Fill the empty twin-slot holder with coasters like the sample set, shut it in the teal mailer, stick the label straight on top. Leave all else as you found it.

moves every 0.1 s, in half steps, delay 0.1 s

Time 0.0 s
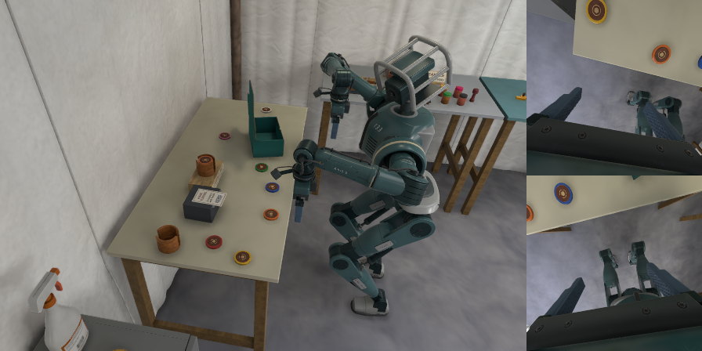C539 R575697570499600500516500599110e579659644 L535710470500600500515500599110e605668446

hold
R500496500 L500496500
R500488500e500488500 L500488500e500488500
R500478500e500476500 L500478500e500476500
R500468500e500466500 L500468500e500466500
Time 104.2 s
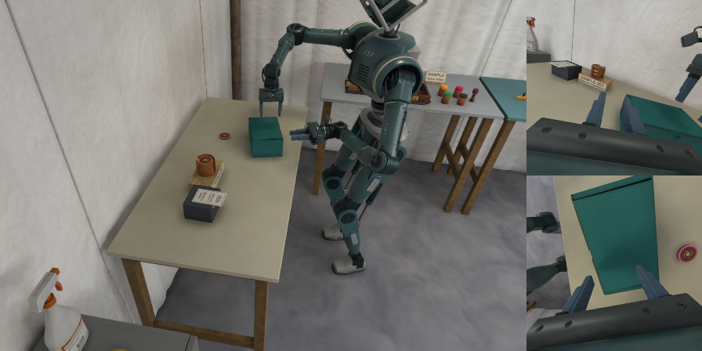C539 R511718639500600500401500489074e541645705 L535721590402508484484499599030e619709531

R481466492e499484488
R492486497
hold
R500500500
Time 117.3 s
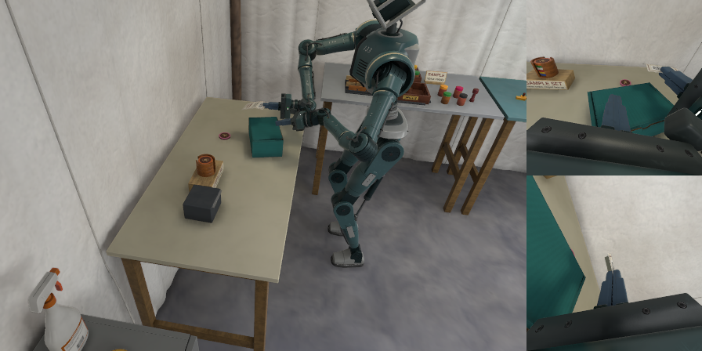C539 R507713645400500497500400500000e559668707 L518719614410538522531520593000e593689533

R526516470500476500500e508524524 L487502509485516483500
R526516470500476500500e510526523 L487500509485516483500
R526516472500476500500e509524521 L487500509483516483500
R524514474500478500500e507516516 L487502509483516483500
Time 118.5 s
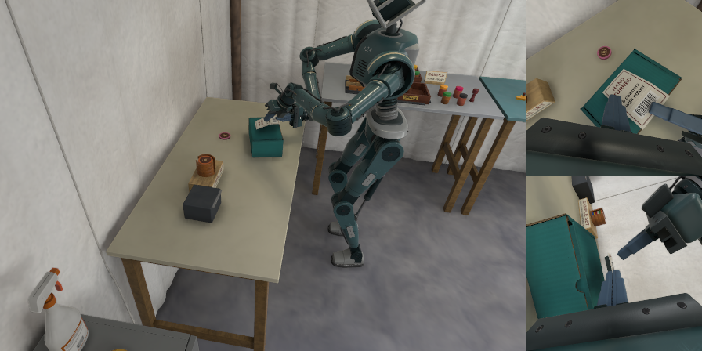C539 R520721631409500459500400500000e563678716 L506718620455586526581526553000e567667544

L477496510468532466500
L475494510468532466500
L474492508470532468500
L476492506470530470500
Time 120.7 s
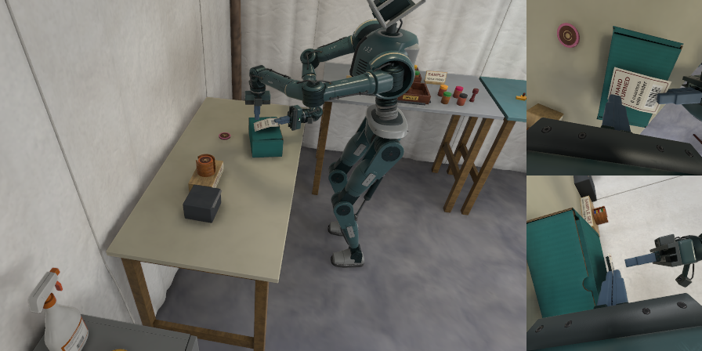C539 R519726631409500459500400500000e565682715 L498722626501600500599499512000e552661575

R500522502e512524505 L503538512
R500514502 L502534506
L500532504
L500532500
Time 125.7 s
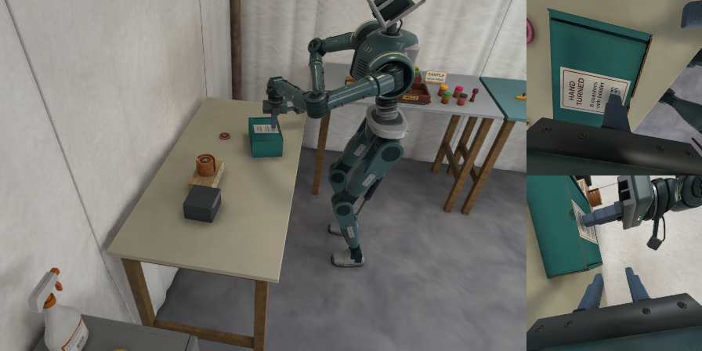C539 R526721664409501459500400500040e577677749 L518735630500600500599500512000e555669567

L500516500
hold
hold
L500498500
L500480498
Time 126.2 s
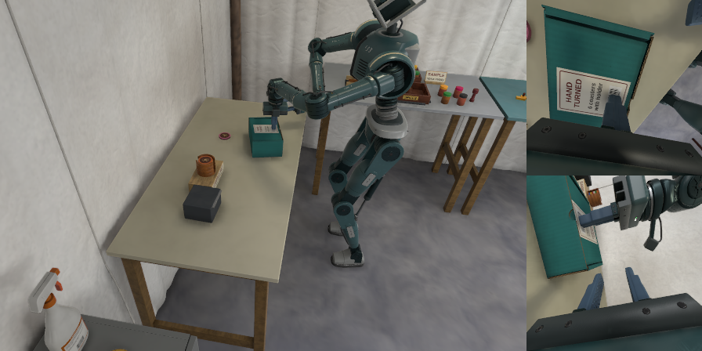C539 R526721664409500459500400500040e577678749 L518735630500600500599500512000e555669567

L497446490
L498420476500500500540
L493422450
L489438427e516460443
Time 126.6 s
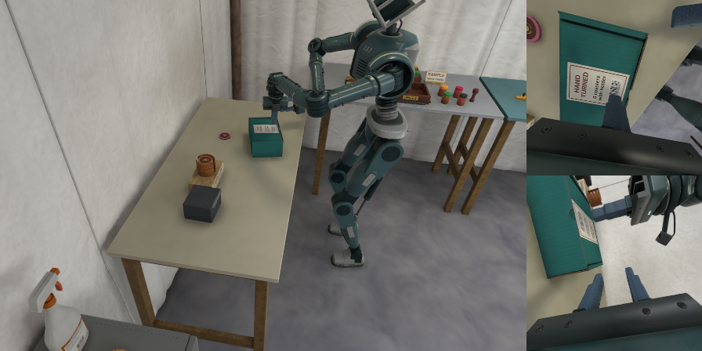C539 R526720664409500459500400500040e577677749 L518723627500600500599500512003e556663561

L487450415
L489456417
L490466435
L493480458
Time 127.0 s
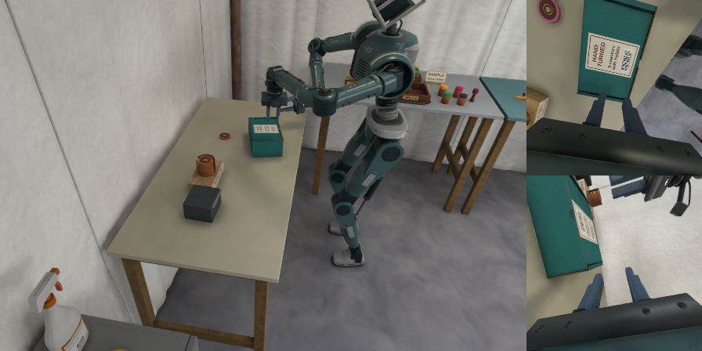C539 R526721664409500459500400500040e577678749 L515712609500600501599500512039e561657550

L497492480
hold
L500500500
hold
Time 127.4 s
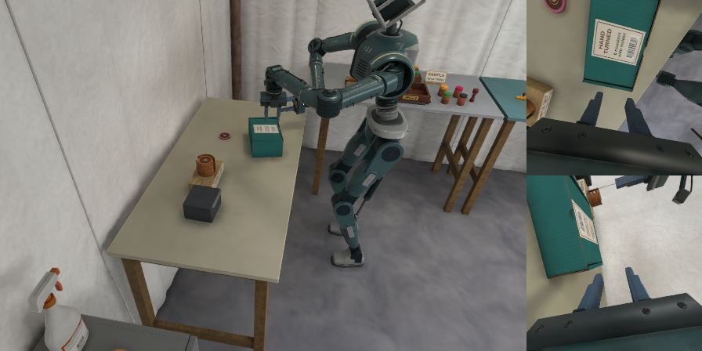C539 R526721664409500459500400500040e577678749 L515710606500600501599500512040e562657548

hold
hold
hold
hold
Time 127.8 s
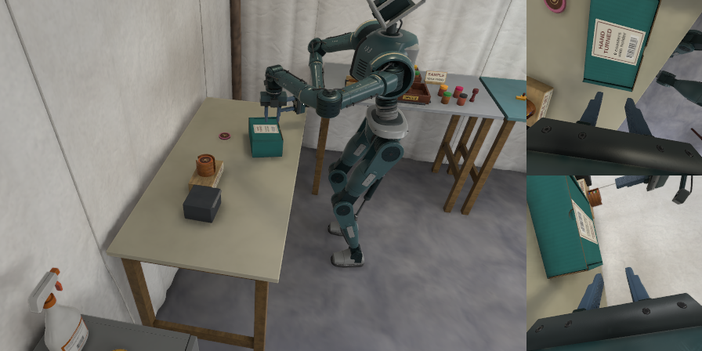C539 R526721664409501459500400500040e577678749 L515710606500600500599500512040e562657548

hold
hold
hold
hold
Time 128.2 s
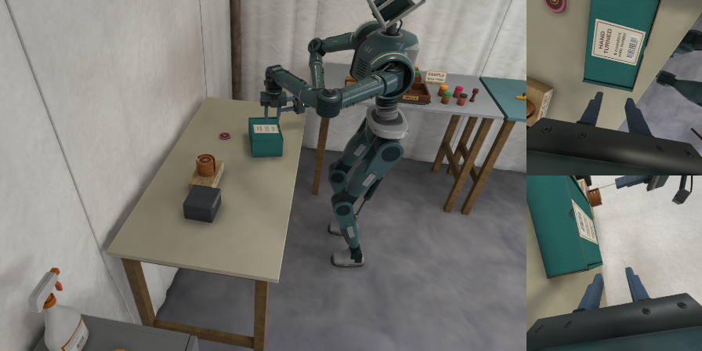C539 R526721664409501459500400500040e577678749 L515710606500600500599500512040e562657548

done
